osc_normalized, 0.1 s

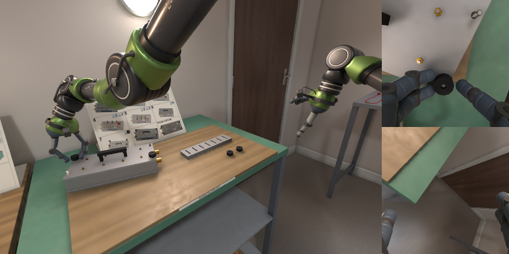R 395 -220 146, 67 -7 -74, 63 -48 62, 126, tips 0 -75 146, 12 74 147, -12 74 147. L 613 596 85, 0 0 -100, -23 97 0, 26, tips 0 23 146, 12 -21 146, -12 -20 146. Base. Camera -70 411 404, 86 -34 -38, -39 -92 -6

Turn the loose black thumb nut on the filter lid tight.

[0.000, 0.000, 0.000, 0.000, 0.000, 0.000, -1.00, 0.000, 0.000, 0.000, 0.000, 0.000, 0.000, 0.000, 0.000, 0.000, 0.000, 0.000, 0.000, 0.000, 0.000, 0.000, 0.57, 0.000, 0.000, 0.000, 0.000, 0.000, 0.000, 0.000, -0.009, 0.006, 0.000, 0.000, 0.000]
